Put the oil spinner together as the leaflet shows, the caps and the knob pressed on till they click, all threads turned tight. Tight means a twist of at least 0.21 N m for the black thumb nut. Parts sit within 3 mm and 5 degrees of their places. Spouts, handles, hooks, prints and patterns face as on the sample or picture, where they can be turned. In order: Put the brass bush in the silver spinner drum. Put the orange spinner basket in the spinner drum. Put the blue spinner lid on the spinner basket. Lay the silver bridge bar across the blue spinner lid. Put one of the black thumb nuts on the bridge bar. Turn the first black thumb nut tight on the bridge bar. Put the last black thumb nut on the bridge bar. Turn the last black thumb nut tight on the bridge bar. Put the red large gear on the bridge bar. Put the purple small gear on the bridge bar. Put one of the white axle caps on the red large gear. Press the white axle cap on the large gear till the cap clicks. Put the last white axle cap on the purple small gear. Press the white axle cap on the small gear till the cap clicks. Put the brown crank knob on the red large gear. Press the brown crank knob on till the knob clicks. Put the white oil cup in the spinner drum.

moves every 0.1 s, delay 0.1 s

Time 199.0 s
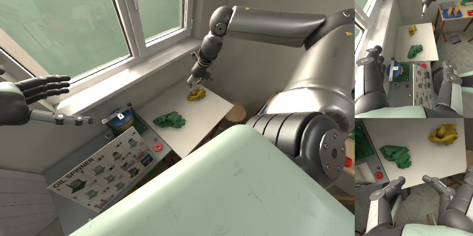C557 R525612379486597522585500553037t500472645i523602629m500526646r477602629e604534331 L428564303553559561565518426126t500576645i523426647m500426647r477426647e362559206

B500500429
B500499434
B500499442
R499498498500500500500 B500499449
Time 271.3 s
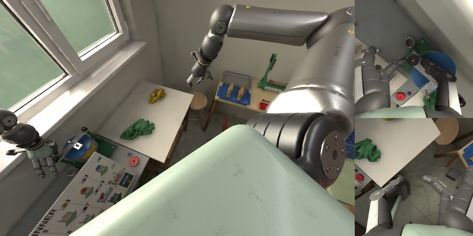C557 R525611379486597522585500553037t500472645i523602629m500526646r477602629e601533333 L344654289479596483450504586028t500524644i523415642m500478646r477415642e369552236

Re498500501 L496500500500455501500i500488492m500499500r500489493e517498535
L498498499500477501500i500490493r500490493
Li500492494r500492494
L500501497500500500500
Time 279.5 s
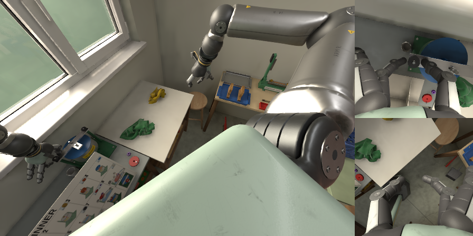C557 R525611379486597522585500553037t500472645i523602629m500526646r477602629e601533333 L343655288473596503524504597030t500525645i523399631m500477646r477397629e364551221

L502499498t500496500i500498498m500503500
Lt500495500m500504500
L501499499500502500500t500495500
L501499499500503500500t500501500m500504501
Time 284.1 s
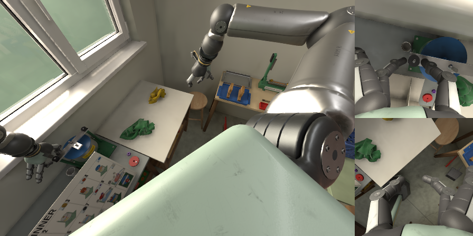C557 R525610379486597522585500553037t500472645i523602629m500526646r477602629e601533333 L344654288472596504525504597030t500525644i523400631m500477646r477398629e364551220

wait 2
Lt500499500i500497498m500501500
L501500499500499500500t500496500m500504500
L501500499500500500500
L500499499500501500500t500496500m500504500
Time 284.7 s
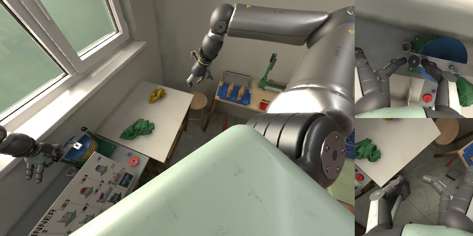C557 R525610379486597522585500553037t500472645i523602629m500526646r477602629e601533333 L344655288472596503525504597028t500524644i523399630m500478646r477398629e364551220

L500499498500503500500t500499500m500499500
L500499498500505500500t500493498i500502502m500513496r500502502
L500499498500510500500t500484494i500506505m500526489r500504503
L500499498501514500500t500477489m500534482r500506505
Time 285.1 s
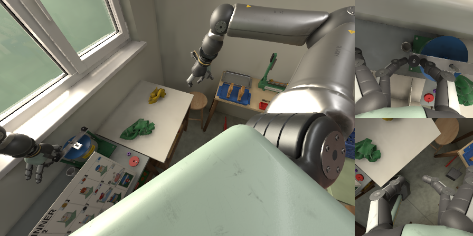C557 R525610379486597522585500553037t500472645i523602629m500526646r477602629e601533333 L344655288473596505530504595023t500522645i523398630m500481646r477398630e363550219

L500499498501517500500t500477490i500506505m500533483r500506505
L500499499500517500500t500476490i500506505m500533483r500506505
L501499498500517501500i500507505r500507505
L502499498501517502500i500507505r500507504
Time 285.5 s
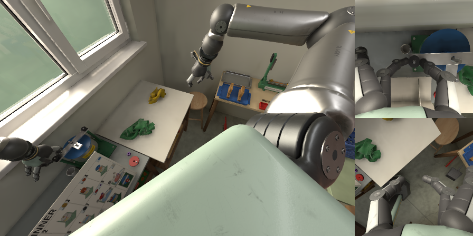C557 R525610379486597522585500553037t500472645i523602629m500526646r477602629e601533333 L343655288475596511550503587020t500521644i523404635m500482646r477404635e363550215

L501499497503516503500r500507504e498496487
L501499497504516504500i500506503r500507504
L501499497505515505500
L500499498506514506500i500504502r500506503
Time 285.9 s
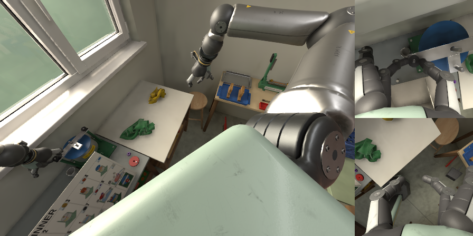C557 R525610379486597522585500553037t500472645i523602629m500526646r477602629e601533333 L344655287474594520569504572019t500520644i523412640m500483645r477413640e362549208

L500498498504509504500i500506503r500505503
Li500506503r500505503
L500499499
Li500504501r500504502
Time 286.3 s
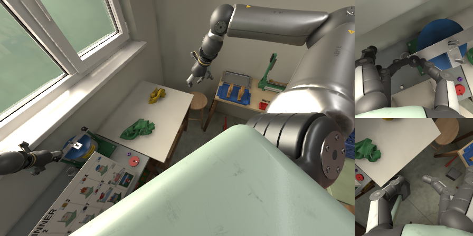C557 R525610379486597522585500553037t500472645i523602629m500526646r477602629e601533334 L344655287472592529578504563019t500520644i523419644m500483645r477419643e362550202

Lt500482493i500502501m500525489r500502501
L500498500500498499500t500494498i500499500m500509497r500499500
L500497500498496497500t500501500m500500501r500498499
L501496500496492496500i500498499m500499500
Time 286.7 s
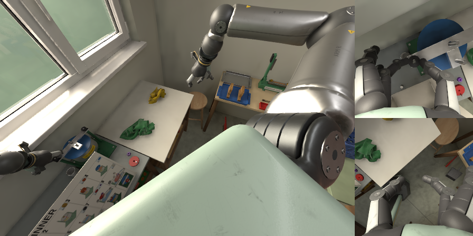C557 R525610380486597522585500553037t500472645i523602629m500526646r477602629e601533334 L344655287473592527576503565021t500521645i523421645m500483646r477421645e362549204

L501496501495486495500
L501497501495478494500t500500499m500499499
L501499501496471495500t500502500m500498500
L501501501498468497500t500503500
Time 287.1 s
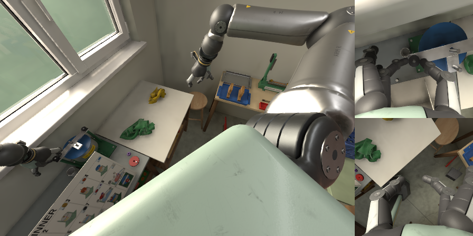C557 R525611380486597522585500553037t500472645i523602629m500526646r477602629e601533334 L344654288475595516562503579023t500522645i523420644m500481646r477420644e362549211

L501502500500469499500t500502500m500498500
L501502499500480500500
hold
hold
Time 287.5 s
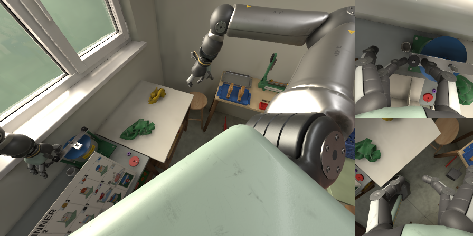C557 R525611379486597522585500553037t500472645i523602629m500526646r477602629e601533333 L344655288473596504525503597028t500524644i523420644m500478646r477420644e364551219

Lm500501500
L500499499t500499501i500478485m500500501r500478485
Lt500496501m500503501
L500500499500500501500t500496500m500504500
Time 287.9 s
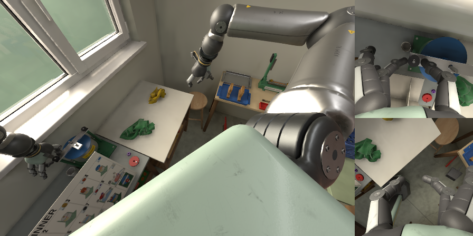C557 R525610379486597522585500553037t500472645i523602629m500526646r477602629e601533333 L344655288473596504525503597027t500524645i523410638m500478646r477410638e364551220

Lt500495500m500505500
L500500499500502500500t500494498i500499499m500510497r500499499
L500499499500503500500t500485494i500503503m500523490r500503503
L500499499500505500500t500478490i500506505m500534482r500505504
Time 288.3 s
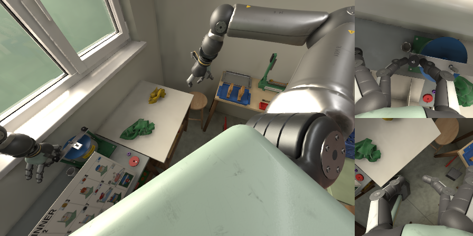C557 R525611379486597522585500553037t500472645i523602629m500526646r477602629e601533333 L343655288472596504527503596022t500521645i523399630m500481646r477399630e364551220

L500499499500510500500t500478489i500506505r500506505
L501499498500515500500t500476489i500506505m500535482r500506505
L501499498500517500500i500507505r500506505
L501499497500517500500t500477490i500507505r500507504
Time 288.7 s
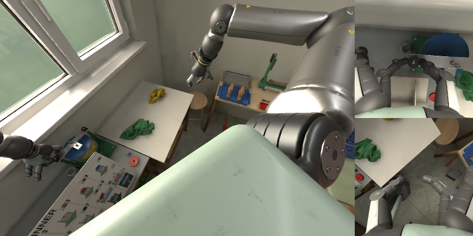C557 R525611379486597522585500553037t500472645i523602629m500526646r477602629e601533333 L343655288473596509542504591020t500520644i523405635m500482646r477405635e364551217

L503499497500517501500i500507504r500507504
L503499496501518501500i500507504r500507504e498495490
L503499496502517502500i500507504r500507504e498497487
L503499496503517504500i500507504m500533483r500507504e498500484
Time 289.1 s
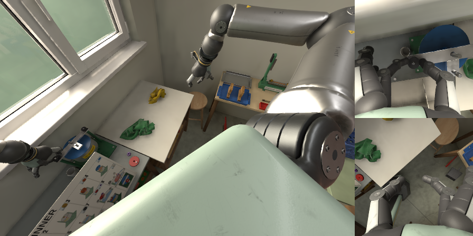C557 R525611379486597522585500553037t500472645i523602629m500526646r477602629e601533333 L343655288475595516562503578019t500520644i523414641m500483646r477413640e363549212

L503499496505516506500i500507503r500507503
L501499496506514506500r500506503
L501498497504509503500
hold
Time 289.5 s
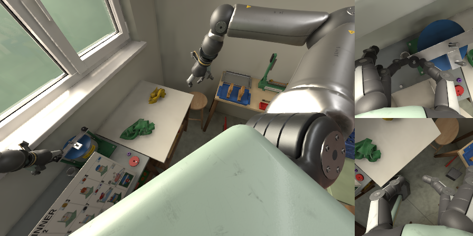C557 R525610379486597522585500553037t500472645i523602629m500526646r477602629e601533333 L344655288472592528577504563019t500520645i523422644m500483646r477421644e362550203

Lt500478490i500501501m500532484
hold
Lt500483493m500524489
L501498499500499500500t500494498i500500499m500509497
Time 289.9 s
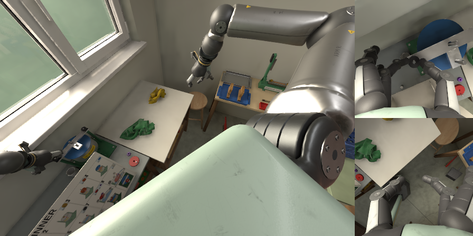C557 R525611379486597522585500553037t500472645i523602629m500526646r477602629e601533333 L344655287473592529578504563019t500520644i523422645m500483646r477422645e362550202

L501497499498496498500t500501500m500500501
L501496499496491496500i500499499m500499500
L501496500495486495500
L501497500495478495500t500500499m500500499
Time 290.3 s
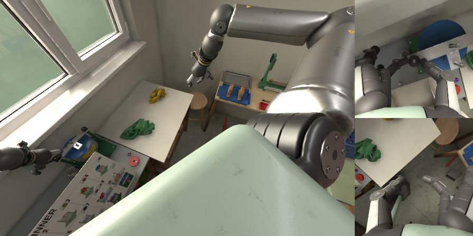C557 R525611379486597522585500553037t500472645i523602629m500526646r477602629e601533334 L344654288474594522571503570023t500522645i523422644m500481647r477422645e362549206

L501499501497471495500t500503500i500498500m500497500r500498499
L501501501499468497500
L501502500499469499500m500497500
L500501499500481500500t500501500
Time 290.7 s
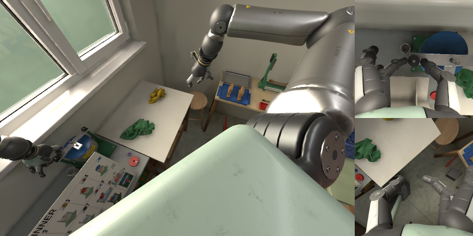C557 R525611379486597522585500553037t500472645i523602629m500526646r477602629e601533333 L344655288473596506531503595028t500524645i523420644m500478646r477421644e364551218

L500500499500493500500i500496498r500495498
Li500489494m500499500r500489494
Lt500501500i500486492r500486492
L500499499i500487491m500499500r500487491
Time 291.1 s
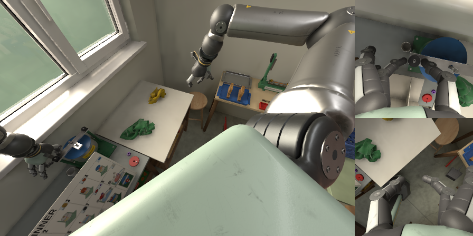C557 R525611379486597522585500553037t500472645i523602629m500526646r477602629e601533333 L344655288472596504525503597029t500525645i523410639m500477646r477412640e364551220

Li500490493r500488492
Li500492494r500491493
L501498500i500494495r500494495
hold
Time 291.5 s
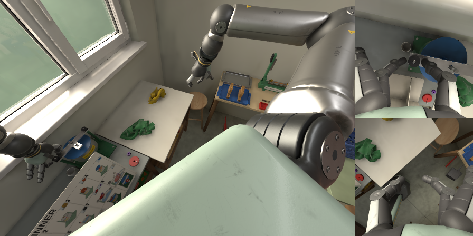C557 R525611379486597522585500553037t500472645i523602629m500526646r477602629e601533333 L344655288472596504525503597030t500525645i523400631m500477646r477400631e364551220

Li500498498
Li500497497r500498498
hold
L500500498t500497500m500503500r500495496
L500501498t500495500m500504500
L500501498m500504500
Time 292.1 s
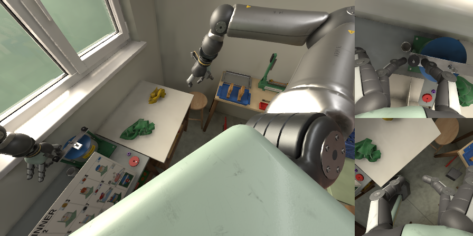C557 R525611379486597522585500553037t500472645i523602629m500526646r477602629e601533333 L344654288472596504525503597028t500524645i523400632m500478646r477402633e364551220

L500500498500501500500t500495500m500504500
L500500498500502500500t500496499i500498498m500505499
L500500498500503500500t500488496i500500499m500519493r500501501
L500500498500507500500t500479491i500503502m500530485r500505504
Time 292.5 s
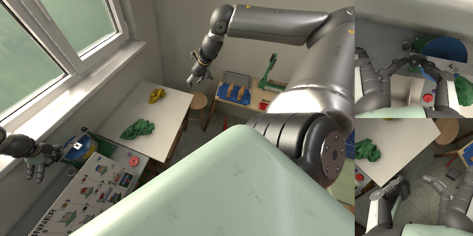C557 R525611379486597522585500553037t500472645i523602629m500526646r477602629e601533333 L343655288472596504527503596023t500522645i523401632m500481646r477399630e364551219

L500500498500513500500t500476489i500505504m500533482r500508506e499495496
L501499498500516500500t500475489i500505504m500533483r500507506
L501499498500517500500i500503502r500507505
L501499498500518501500i500502502r500507504
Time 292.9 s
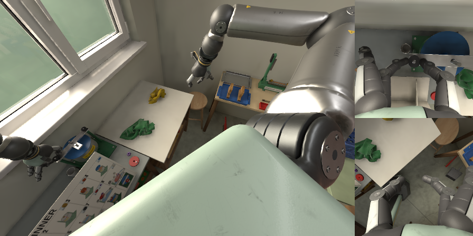C557 R525611379486597522585500553037t500472645i523602629m500526646r477602629e601533333 L344655288474596509544503590021t500521645i523408638m500482646r477406636e363550217

L501499497500518501500i500502501r500507504
L502499496502517502500i500502501r500507504
L502499496503516504500r500507504
L501499497505516505500r500507504
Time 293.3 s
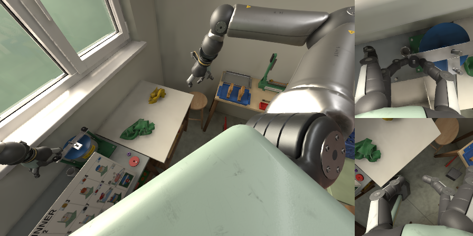C557 R525611379486597522585500553037t500472645i523602629m500526646r477602629e601533333 L344655287475595518565503576019t500520645i523414642m500483645r477415641e363549211

L501499497506515506500
L501499497505511505500
hold
L500498499501502501500
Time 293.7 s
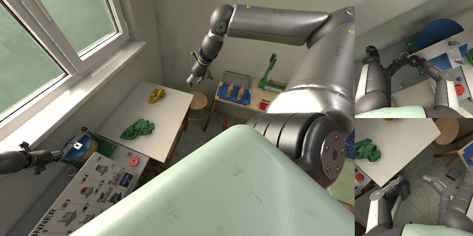C557 R525611379486597522585500553037t500472645i523602629m500526646r477602629e601533334 L344655287472592529577504563019t500520645i523416643m500483645r477420645e362550202

hold
hold
L500498499499499499500t500488495i500498499m500517493
L500497500498496497500t500499500i500499500m500501500
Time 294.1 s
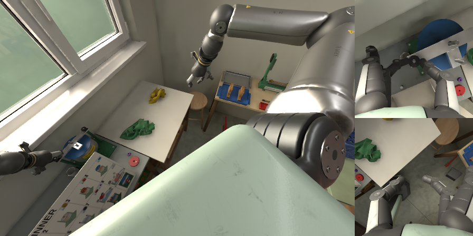C557 R525611379486597522585500553037t500472645i523602629m500526646r477602629e601533333 L344655287472592529577504563019t500520645i523416643m500483645r477420645e362550202

L500496500496492496500t500501500m500499500
L500495501495487495500
L501497501495478495500t500500499i500501500
L501499500497471495500t500501500i500499500m500499500r500498499
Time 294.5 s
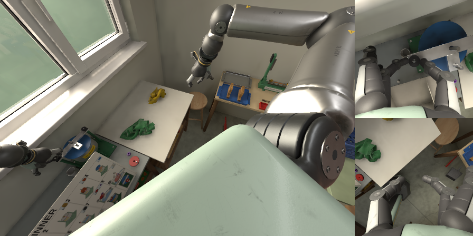C557 R525611379486597522585500553037t500472645i523602629m500526646r477602629e601533334 L344654288474595519566503575022t500522645i523416643m500481646r477420645e362549208

L501501500498468497500t500503500i500498499m500496500r500496498
L500502500499469499500t500503500i500499500
L500502500500480500500t500503500i500498499m500497500
Lt500501500i500496497r500495497
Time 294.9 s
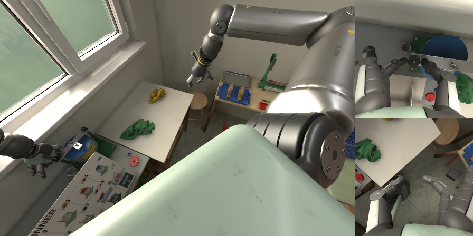C557 R525611379486597522585500553037t500472645i523602629m500526646r477602629e601533333 L343655288473596504526503597029t500525645i523414642m500478646r477417643e364551219

Li500492494r500488493
Li500488491m500499501r500487492
Lt500499500i500485488m500500501r500485489
L501499500t500495500m500504501
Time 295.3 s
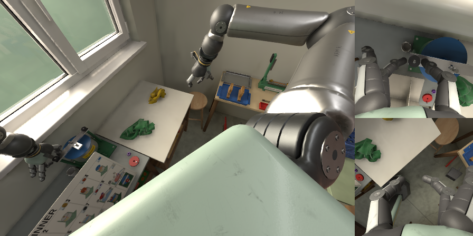C557 R525611379486597522585500553037t500472645i523602629m500526646r477602629e601533333 L343655288473596504525503597030t500525645i523408638m500477646r477405636e364551220

L501499500499500500500m500505500
Lt500495500m500506500
L501499499500501500500t500497499m500506498
L501499498500503500500t500488496i500497498m500520492r500503502
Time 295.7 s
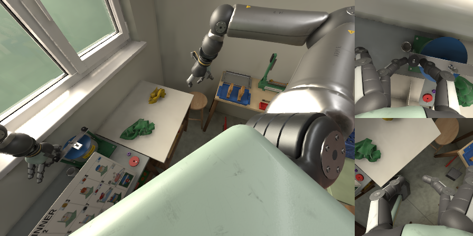C557 R525611379486597522585500553037t500472645i523602629m500526646r477602629e601533333 L344655288473596503525504597024t500521645i523402634m500479647r477398629e364551220

L500500498500505500500t500480491i500501501m500532484r500506505
L500499498500510500500t500477489i500504503m500535481r500506505e499496497
L501499499501515500500t500476489i500507505m500535482r500506505
L501499498501517500500i500507505r500506505
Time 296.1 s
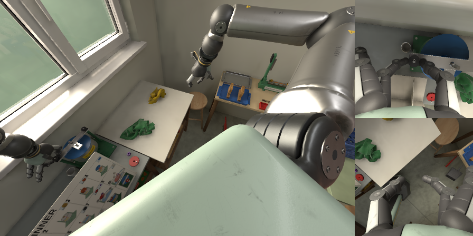C557 R525611379486597522585500553037t500472645i523602629m500526646r477602629e601533333 L344655288473596507539504592021t500520644i523406636m500481646r477404635e363550218

L500499498500517501500i500507504r500507505
L500499498500518501500i500507504r500507505
L501499498501518501500i500507504m500534482
L502499497502517503500i500507504r500504503
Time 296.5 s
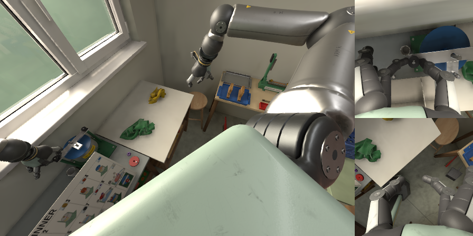C557 R525611379486597522585500553037t500472645i523602629m500526646r477602629e601533333 L343655288475596514558504581020t500520644i523413641m500483646r477411640e363549214

L502499497504516504500i500507503
L501500497505515505500r500501500
L501501497506513505500t500479491i500504502m500532483r500499499
L502503498504509503500
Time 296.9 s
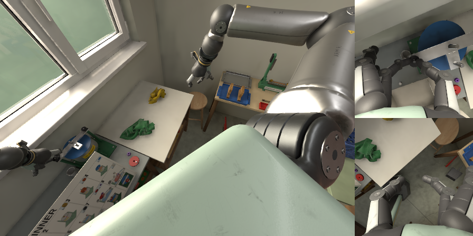C557 R525611380486596522585500553037t500472645i523602629m500526646r477602629e601533334 L343654288473593525575504566009t500513642i523421644m500486645r477414642e362549206

Lt500488495m500525487
Lt500489496m500523489
Lt500491496m500521490
L501503499499500500500t500491497m500520491
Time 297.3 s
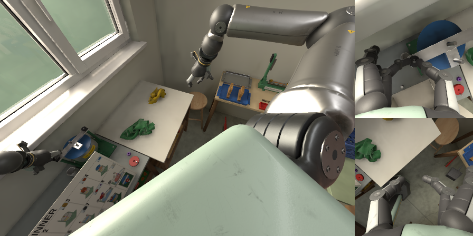C557 R525611380486597522585500553037t500472645i523602629m500526646r477602629e601533334 L343654288472592529578503563009t500513642i523422645m500486645r477416643e362550202

L501503499498498499500t500497499i500494497m500513495r500492495
L501502499497495498500t500507502i500486492m500499500r500485490
L501501500495491496500t500514503i500477485m500489502r500488491
L502500500494486494500t500515503m500487502r500487489
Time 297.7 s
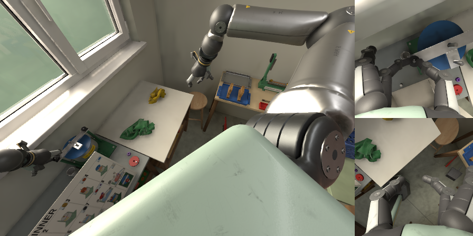C557 R525611380486597522585500553037t500472645i523602629m500526646r477602629e601533334 L343654288473593525575504567009t500514642i523413641m500486645r477408638e362550204

L502500501495477494500t500517503i500488491m500485502r500490492
L501501501497470496500t500512502m500494501r500490492e503500532
L501501501498468498500t500504500
L500501500499469499500t500499500m500501500r500497497
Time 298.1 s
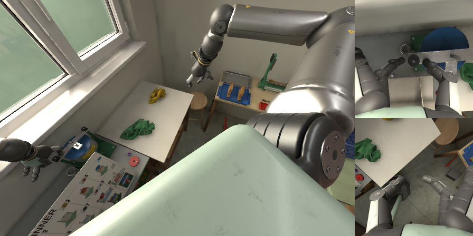C557 R525611379486597522585500553037t500472645i523602629m500526646r477602629e601533333 L344654288474596510547503588039t500530645i523398629m500473647r477399630e363549214

L500501499500480500500
L500499499
hold
L500499499
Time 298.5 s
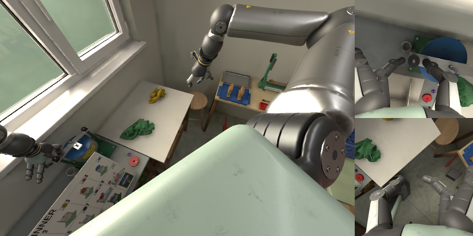C557 R525611379486597522585500553037t500472645i523602629m500526646r477602629e601533333 L344654288473596503524504597037t500528645i523397629m500473647r477397629e364551220

Lt500498500m500503500
L500501499t500495500m500506500
L500502499t500495500
Lt500495500m500506500
